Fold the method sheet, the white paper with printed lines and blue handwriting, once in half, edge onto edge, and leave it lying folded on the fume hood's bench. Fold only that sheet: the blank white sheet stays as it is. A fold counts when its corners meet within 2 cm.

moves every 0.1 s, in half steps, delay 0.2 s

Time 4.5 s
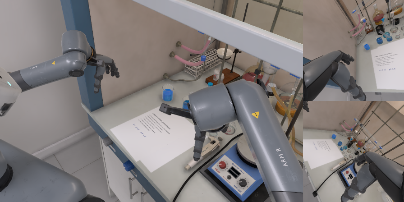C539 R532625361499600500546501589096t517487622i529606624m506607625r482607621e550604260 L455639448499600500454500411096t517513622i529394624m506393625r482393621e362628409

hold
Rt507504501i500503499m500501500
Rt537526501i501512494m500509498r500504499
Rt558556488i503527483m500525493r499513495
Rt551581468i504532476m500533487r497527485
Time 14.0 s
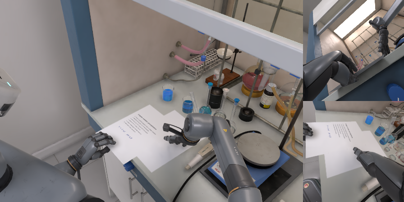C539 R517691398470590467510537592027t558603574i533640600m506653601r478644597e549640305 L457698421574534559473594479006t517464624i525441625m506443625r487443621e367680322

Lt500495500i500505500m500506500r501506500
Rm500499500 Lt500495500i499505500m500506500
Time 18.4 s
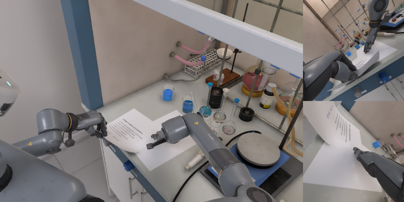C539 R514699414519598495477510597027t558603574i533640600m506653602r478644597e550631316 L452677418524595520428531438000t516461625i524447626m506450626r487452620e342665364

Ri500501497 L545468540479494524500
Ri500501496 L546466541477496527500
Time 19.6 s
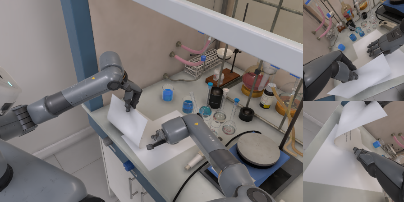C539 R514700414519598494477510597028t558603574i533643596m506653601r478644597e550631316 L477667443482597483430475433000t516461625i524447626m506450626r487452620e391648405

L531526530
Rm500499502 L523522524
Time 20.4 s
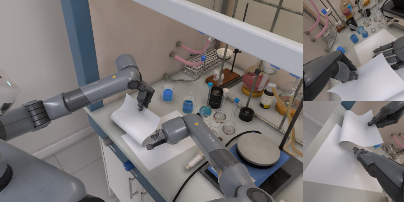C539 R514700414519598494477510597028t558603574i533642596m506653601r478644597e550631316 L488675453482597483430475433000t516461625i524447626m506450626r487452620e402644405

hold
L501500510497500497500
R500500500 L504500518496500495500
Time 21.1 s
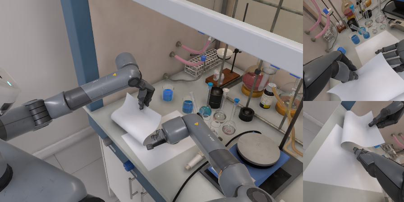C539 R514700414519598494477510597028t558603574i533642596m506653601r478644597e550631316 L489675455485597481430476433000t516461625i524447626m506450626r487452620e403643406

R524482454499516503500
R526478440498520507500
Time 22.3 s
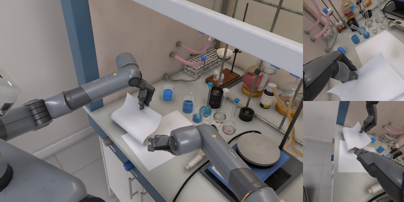C539 R505684389484598488492510599028t558603574i533642596m506653601r478644597e556622293 L489675455485597481430476433000t516461625i524447626m506450626r487452620e403643406

R438494548498486501500
R442502566500486500500
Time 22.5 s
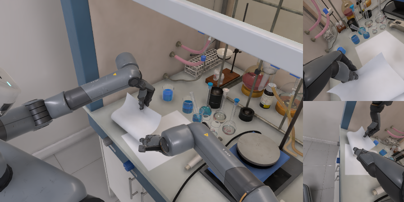C539 R499681387483598489489510599028t558603574i533642596m506653601r478644597e556622294 L489675455485597481430476433000t516461625i524447626m506450626r487452620e403643406

R447508567500488500500
R452514557500492500500
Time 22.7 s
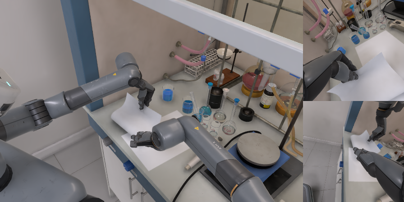C539 R491680392484598487484511598028t558603574i533642596m506653601r478644597e555625302 L489675455485597481430476433000t516461625i524447626m506450626r487452620e403643406

R465524541 L499500498
R479532526 L499504498
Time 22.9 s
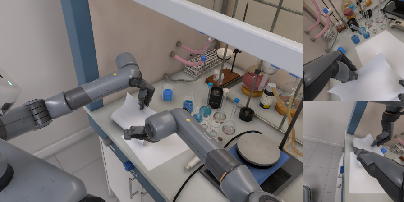C539 R485680399484598485479511597028t558603574i533642596m506653601r478644597e552628312 L489675456485597481430476433000t516461625i524447626m506450626r487452620e403643406

R491538511 L499516496
R497542503 L496528495
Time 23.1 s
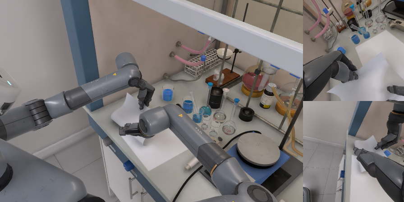C539 R481683404485598485477512597028t558603574i533642596m506653601r478644597e549630318 L489675456485597481430476433000t516461625i524447626m506450626r487452620e403643406

R500542500 L494534494
R499542498 L494532494
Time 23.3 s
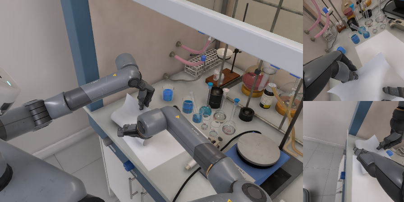C539 R479687406485598485477511597028t558603574i533642596m506653601r478644597e548632319 L489677455485597481430476433000t516461625i524447626m506450626r487452620e403644405

R499536498 L494530494
R502530499 L494526496
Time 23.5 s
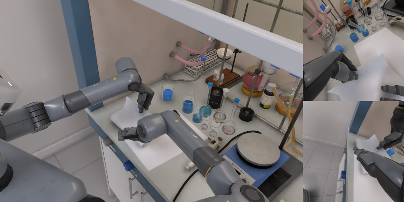C539 R479691406485598485477511597028t558603574i533642596m506653601r478644597e547634319 L488680455485597481430476433000t516461625i524447626m506450626r487452620e402646404

R502524499 L497516497t501499499i500498500m500497499r499494501
R500518500 L499510498t500510499i501489500m500489500r499486501
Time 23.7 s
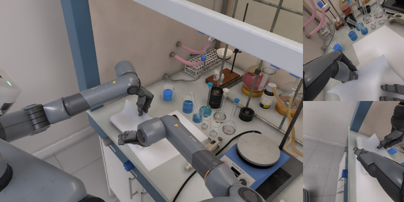C539 R479695406484598485477511597028t558603574i533642596m506653601r478644597e547636319 L488683454485597481430476433000t516461625i524447626m506450626r487452620e401647404

R500510500 Lt500517499i502482499m500481499r498478501
R499508498 Lt500517499i501485500m500485499
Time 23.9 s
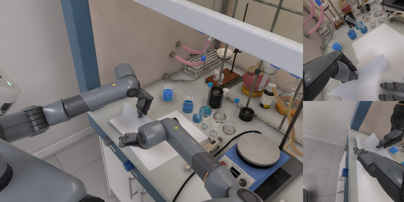C539 R480698406484598486477511597028t558603574i533642596m506653601r478644597e546637319 L487686454485597481430476433000t516461625i524446626m506449626r487451621e400648403

Rm500498502 Li501490499m500488499r499489499
Rm500497503r500498502 Lr500495499
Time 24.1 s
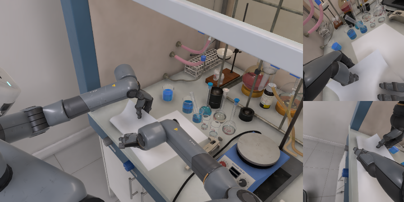C539 R479699406484598487477510597029t558603574i533642596m506654600r478645596e546637318 L487686453485597481430476433013t517468624i525438626m506440626r486439621e400648403

hold
Rm500497504
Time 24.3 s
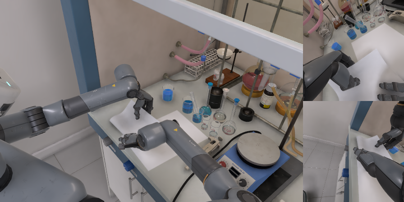C539 R479699406484598487478509597029t558603574i533642596m506655599r478645596e546637318 L487686454485597481430476433030t517477623i526430625m506431625r485430621e400648403

Rm500497504r500498502
hold
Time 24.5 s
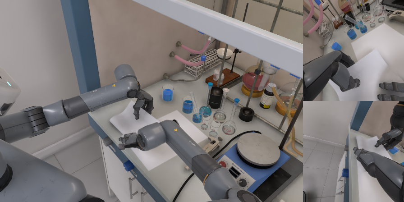C539 R479699406484598487478509597028t558603574i533642596m506654600r478645596e546637318 L487686454485597481430476433034t517478623i526428625m506428625r485428621e400648403

Rm500496504r500498502
Rr500498502
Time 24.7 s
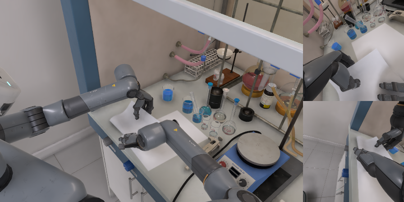C539 R479699406484598488478509597028t558603574i533642596m506654600r478645596e546637318 L487686454485597481430476433034t517479623i526428625m506428625r485428621e400648403

Rm500496505 L501496502504502499500
Rr500498502 L504490505507502496500e491496505
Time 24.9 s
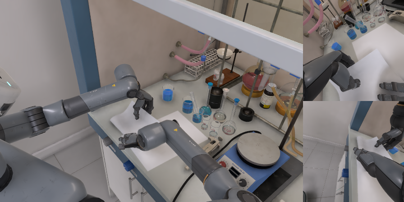C539 R479699406484598488477509597028t558603574i533642596m506654600r478644596e546638318 L487686454485597481430476433034t517479623i526428625m506428625r485428621e400648403

Rm500496505r500498503 L510478509512500492500
L516464516519500487500
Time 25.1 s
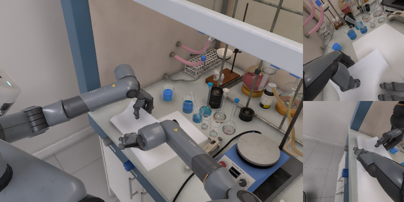C539 R479699406484598488477509597028t558603574i533642596m506654600r478644596e546638318 L487686454485597482429477433034t517479623i526428625m506428625r485428621e400648403

Rm500495505 L513458513518500485500
L503456503514500487500
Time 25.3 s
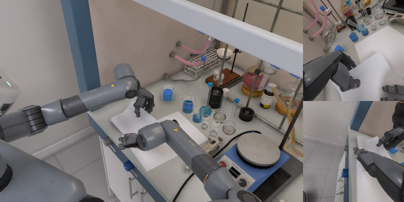C539 R479699406484598488478508597028t558603574i533642596m506654601r478644597e546637318 L489683455489599488428484432034t517479623i526428625m506428625r485428621e399648404

L488466489
L470482474500500500500
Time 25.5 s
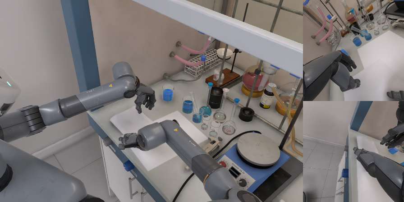C539 R479699406484598488478508597028t558603574i533642596m506653601r478644597e546637318 L490679456493600493428490432034t517479623i526428625m506428625r485428621e397648404

Rr500498501 L452496464494500502500
L435506459492500501500
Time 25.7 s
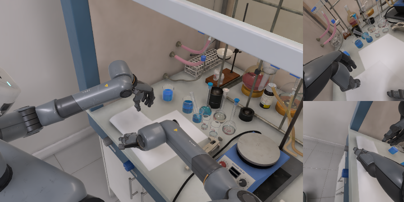C539 R479699406484598488477508597028t558603574i533642596m506653601r478644598e546637318 L489675456496600497427495431034t517479623i526428625m506428625r485428621e395649404

L424514456491500499500
Rr500499501 L417520454493500498500
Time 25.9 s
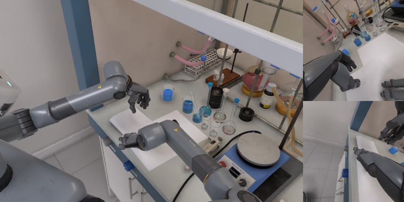C539 R479699406484598488477508597028t558603574i533642596m506653601r478644597e546637318 L483674450496600495428493431034t517479623i526428625m506428625r485428621e390651403

L425528460493500498500
L438534468495500498500
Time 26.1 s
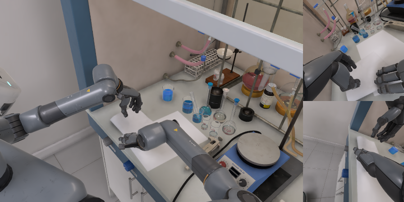C539 R479699406484598488477508597028t558603574i533642596m506653601r478643597e546637318 L474676446496600492427492432034t517479623i526428625m506428625r485428621e382654400

Rm500496505r500500501 L462540481495500498500
L482544491
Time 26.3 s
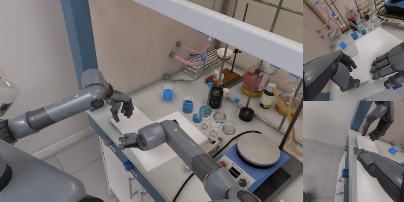C539 R479699406484598488478508597028t558603574i533642596m506653601r478643597e546637318 L466679441498600490427492432034t517479623i526428625m506428625r485428621e373657396

L495542498
L500540500
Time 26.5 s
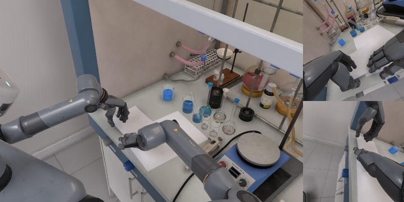C539 R479699406484598488478508597028t558603574i533642596m506653601r478644597e546637318 L463683439499599489427491432034t517479623i526428625m506428625r485428621e368659393

L501538502
L499536503
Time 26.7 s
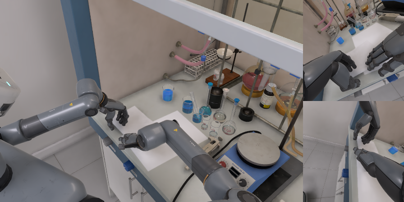C539 R479699406484598488478508597028t558603574i533642596m506653601r478644597e546637318 L463688439498599489427491432034t517479623i526428625m506428625r485428621e367661391

Rm500495505 L500528500
L500520500
